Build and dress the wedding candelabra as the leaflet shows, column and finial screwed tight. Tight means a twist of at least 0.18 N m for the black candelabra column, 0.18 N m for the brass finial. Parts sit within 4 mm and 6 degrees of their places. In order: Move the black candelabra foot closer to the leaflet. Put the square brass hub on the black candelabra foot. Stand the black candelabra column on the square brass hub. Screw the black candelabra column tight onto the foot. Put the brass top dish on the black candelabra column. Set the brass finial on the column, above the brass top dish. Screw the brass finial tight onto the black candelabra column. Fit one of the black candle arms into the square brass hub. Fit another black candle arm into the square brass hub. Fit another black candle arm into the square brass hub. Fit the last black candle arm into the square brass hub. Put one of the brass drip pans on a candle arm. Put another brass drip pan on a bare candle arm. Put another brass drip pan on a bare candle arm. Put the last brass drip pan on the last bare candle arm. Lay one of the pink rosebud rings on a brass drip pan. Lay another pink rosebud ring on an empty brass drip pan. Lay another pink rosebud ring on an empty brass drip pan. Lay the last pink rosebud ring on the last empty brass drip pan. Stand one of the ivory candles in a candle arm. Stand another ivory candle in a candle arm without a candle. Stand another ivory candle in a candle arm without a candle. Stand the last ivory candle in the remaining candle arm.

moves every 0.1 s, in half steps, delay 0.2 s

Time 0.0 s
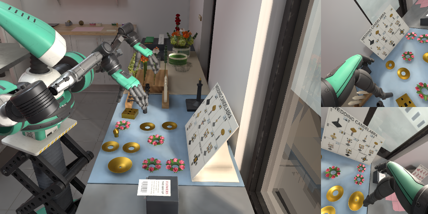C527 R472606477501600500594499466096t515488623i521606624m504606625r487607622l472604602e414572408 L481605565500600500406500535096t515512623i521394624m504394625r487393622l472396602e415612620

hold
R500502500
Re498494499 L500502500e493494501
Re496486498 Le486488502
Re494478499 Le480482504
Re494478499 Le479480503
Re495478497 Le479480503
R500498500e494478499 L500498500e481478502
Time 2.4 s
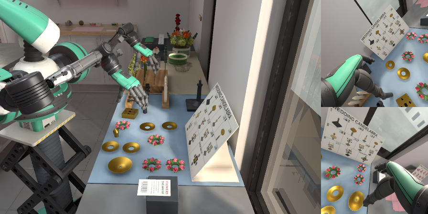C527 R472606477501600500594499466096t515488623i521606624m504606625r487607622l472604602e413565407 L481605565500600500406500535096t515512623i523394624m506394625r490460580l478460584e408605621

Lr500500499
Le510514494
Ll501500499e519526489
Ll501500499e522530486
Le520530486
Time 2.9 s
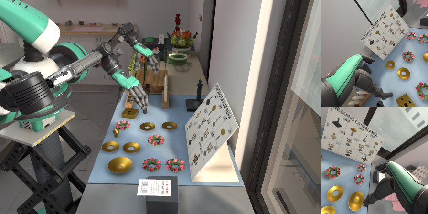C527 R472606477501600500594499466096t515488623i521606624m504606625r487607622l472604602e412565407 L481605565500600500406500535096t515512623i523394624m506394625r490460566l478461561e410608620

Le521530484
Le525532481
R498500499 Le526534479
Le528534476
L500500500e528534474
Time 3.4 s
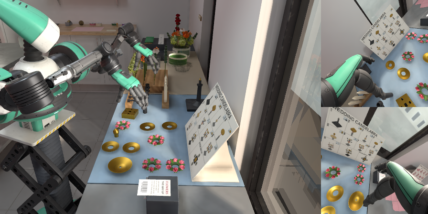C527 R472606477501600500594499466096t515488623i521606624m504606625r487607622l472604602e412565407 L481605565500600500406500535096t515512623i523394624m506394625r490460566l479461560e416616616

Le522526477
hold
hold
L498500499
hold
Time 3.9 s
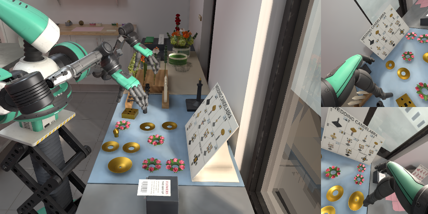C527 R472606477501600500594499466096t515488623i521606624m504606625r487607622l472604602e412565407 L481605565500600501406500535096t515512623i523394624m506394625r490460566l479461560e420621611

Li501502501
L516500508500498500500t500494501i501509501m500506500e496488507
L542502523500492500500t500489501i500515501m500512500e491476518
L566504537498488499500t500489501m500512500e496468518
L584506546498484499500t500488500i500510499m500512500
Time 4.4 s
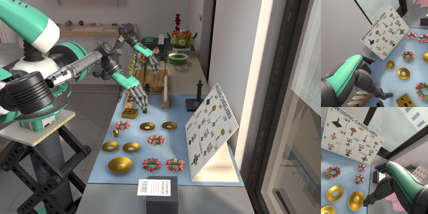C527 R472606477501600500594499466096t515488623i521606624m504606625r487607622l472604602e412565407 L483605566500600501406500534095t515509624i524401626m506397625r490460566l479461560e419618613

L593510550499482497500t500487500i500511500m500512500
L597512552501482498500t500487500i500510500m500512500
L595514551501482498500t500494500i500506500m500506500
L595514551499482497500t500496500i500503500m500505500
L596518549500482496500t500499500i500501500m500501500
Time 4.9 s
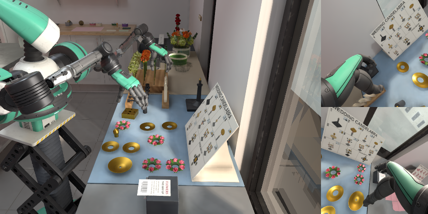C527 R472606477501600500594499466096t515488623i521606624m504606625r487607622l472604602e412565407 L503607577500600500402500521060t515491624i524418625m506415625r490460566l479461560e421610616

L596520549500482496500t500490499i500505500m500505499r500500498l500500498
L596524549499482497500t500498500i500501500m501502500r500499500l500500499
L594526553499480497500t500493500i500503500m500504500e521346479
L593526555500478496500t500503500i500498500m500500501r500500501l500500501e546386456
L594532548500480496500t500502500e567432441
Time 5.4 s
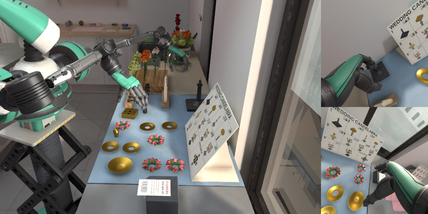C527 R472606477501600500594499466096t515488623i521606624m504606625r487607622l472604602e412565407 L530613592500600500400500504047t515484624i524423625m506421625r490460565l479461559e426577616

L596536549500482496500m500499500
L594538548500482496500
L584540543499482497500
L571536537499484497500
L547526523
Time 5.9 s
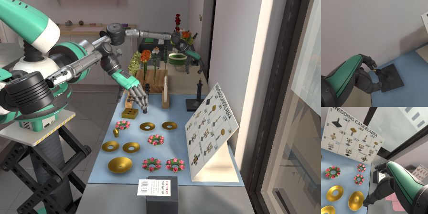C527 R472606477501600500594499466096t515488623i521606624m504606625r487607622l472604602e412565407 L551621604502600500401502489049t515485624i524421625m506421625r490460566l479461560e442567602

L522514511502496496500
hold
hold
hold
hold
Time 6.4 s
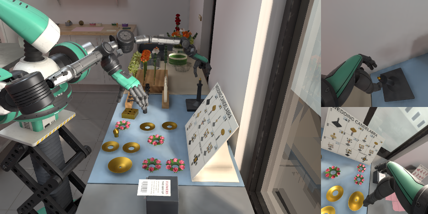C527 R472606477501600500594499466096t515488623i521606624m504606625r487607622l472604602e412565407 L562626608504600501402504482049t515485624i524421625m506421625r490460566l479461560e453574591

L500502500
L496512509
L492528516
L493550514
L497564505
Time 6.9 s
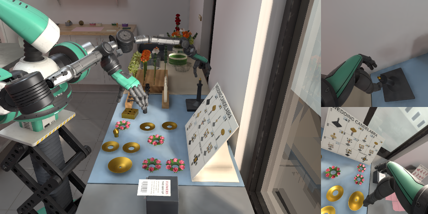C527 R472606477501600500594499466096t515488623i521606624m504606625r487607622l472604602e412565407 L562628610504600501402504482049t515485624i524421625m506421625r490460566l479461560e452575592

L501568503
L502564501e512522490
L501552498e514512485
L499536497e513500482
L498518499
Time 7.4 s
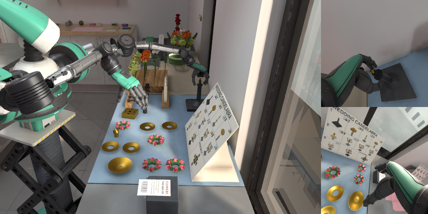C527 R472606477501600500594499466096t515488623i521606624m504606625r487607622l472604602e412565407 L561643611504600501402504482049t515485624i524421625m506421625r490460566l479461560e454580592

hold
hold
hold
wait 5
L499498502t500494500i500505500m500506500
Lt500488500i500511500m500511500
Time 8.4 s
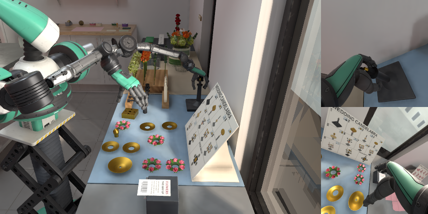C527 R472606477501600500594499466096t515488623i521606624m504606625r487607622l472604602e412565407 L561647611504600501402504482049t515485624i524421625m506421625r490460566l479461560e455580589

Lt500488500i500512500m500512500
Lt500489500i500512500m500512500
Lt500490500i500512500m500511500
Lt500491500i500505500m500505500
Lt500501500i500501500m500501500
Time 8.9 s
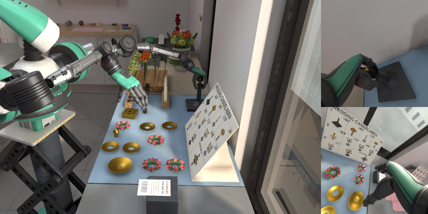C527 R472606477501600500594499466096t515488623i521606624m504606625r487607622l472604602e412565407 L561647611504600501402504482022t515472624i524435625m506435626r490460566l479461560e455580590

Lt501488496i499507497m500504497r500500498l500500499
Lt503476491i498514495m500510495r500500497l501500497
Lt504468486i497518493m499514493
Lt504469486i497518493r500500497
L501498498t505467485i496520492m499511495r500500497l501500497
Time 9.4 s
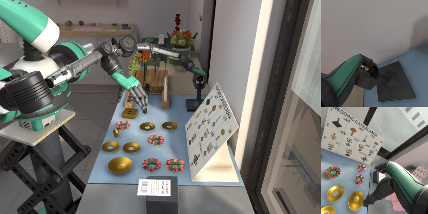C527 R472606477501600500594499466096t515488623i521606624m504606625r487607622l472604602e412565407 L561647611504600501402504482014t515469624i524437625m506443623r490460564l479461558e455580590

Li496521492m500507497
Li496522492m501505499r500500497
Lt504469487m501504499r500500497l500500498
L504494497t504472488i498521492m500503499l500500498
L502488496t503474489i498518493m500502499r500499497l500499498
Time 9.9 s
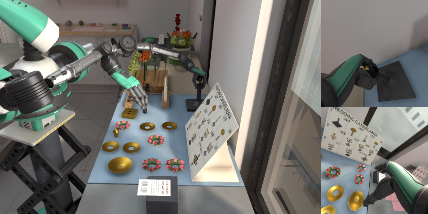C527 R472606477501600500594499466096t515488623i521606624m504606625r487607622l472604602e412565407 L561647612504600501402504482011t515468624i523436626m506448622r490460560l479461554e455580590

L502482496t502477491i498516495m500501500
L502476496t502479492i498515495m500499500l500499499
L502470496t502480493i498516494m500499500r499499499l500499499
L503468495t503482494i498516494
L504472493498500499500t506486496i497515495m500502499r500498499l500499499
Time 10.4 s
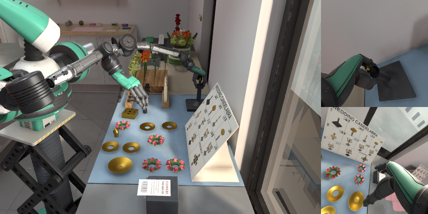C527 R472606477501600500594499466096t515488623i521606624m504606625r487607622l472604602e412565407 L561645612503600501402503482009t512466623i524436626m506447622r490459557l479459552e454578590

L502468492t506484494i497516494m500503498
L502466492t507481493i497516494m500504498
L500466491
L501460489t506478492i498515495r499499500
L503458490t506477491i498516494m500503498
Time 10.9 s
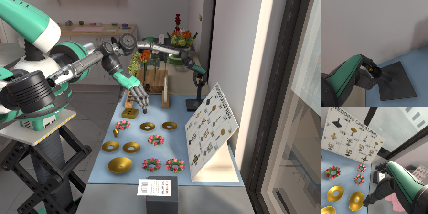C527 R473606477501600500594499466096t515488623i521606624m504606625r487607622l472604602e412565407 L561644612503600501402503482009t512467623i524437626m506449621r490457556l478458551e454578591

L503458490
Lt505479492i497516495m500501500
Lt506483494i497515495m500499501
Lt507486495i497516495m500502500
Lt506489497m500503500
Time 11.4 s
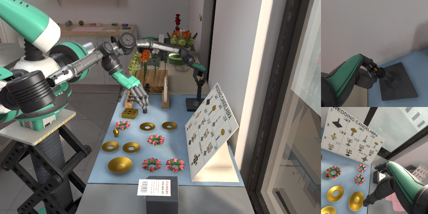C527 R473606477501600500594499466096t515488623i521606624m504606625r487607622l472604602e412565407 L561641613503600501402503481002t510459621i525436626m506449621r490457556l478458551e454577591

Lt506492498i498512497m500502500
Lt504495499
Lt504499500i499509497m500501500
Lt504501501i499507498m500500501
Lt504504501i500505498m500497501l500500501
L497494487t504513502i500495499m500488502r500500503l501501503
Lt504523503i500489500m500480502r501504506l501502507
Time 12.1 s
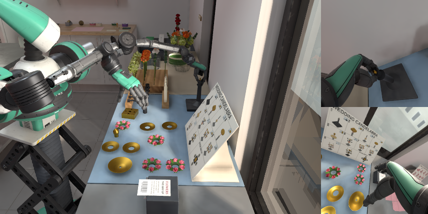C527 R472606477501600500594499466096t515488623i521606624m504606625r487607622l472604602e412565407 L561639613504600501402504481000t511458622i524439626m506446624r490457556l478458551e454576590

Lt505525502i501484499m500477501r500503509l501502505
Lt503519501i500485500r500502506l500501503
Lt501509500r500500504l500500502
Lt500503500
hold
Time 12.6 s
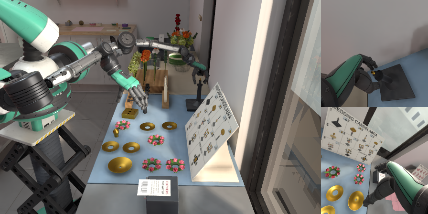C527 R472606476501600500594499466096t515488623i521606624m504606625r487607622l472604602e412565407 L561638611504600501402504482049t515486624i524422625m506421625r490460565l478461557e454576590

Ll500500501
hold
L498486499
L500462500l501500501
L500444500
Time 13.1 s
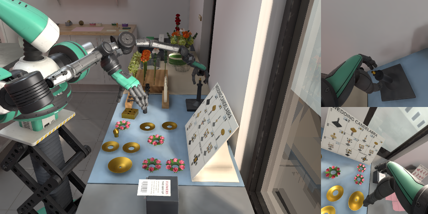C527 R472606477501600500594499466096t515488623i521606624m504606625r487607622l472604602e412565407 L561638611504600501402504482050t515486624i524421625m506421625r490460566l478461559e454576590

L500438500
L498452499
L498474499
hold
hold
